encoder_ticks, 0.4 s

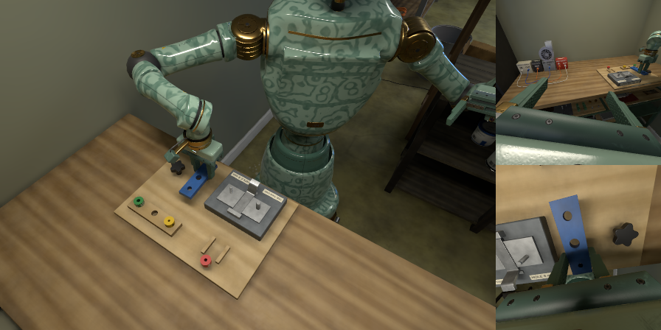R joints 81 72 -66 118 -134 120 31, 437 -354 63, 0 0 -100, -47 -88 0, 38. L joints 11 50 35 135 -102 72 -49, 449 290 258, 70 -69 -17, -71 -66 -25, 110. Torso joints 243. Base. Camera 971 -220 750, -63 -1 -78, -3 100 0
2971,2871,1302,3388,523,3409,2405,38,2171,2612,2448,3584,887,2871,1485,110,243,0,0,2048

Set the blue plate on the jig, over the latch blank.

3078,2785,1244,3341,517,3468,2078,28,2170,2612,2450,3584,888,2872,1484,110,243,0,0,2048
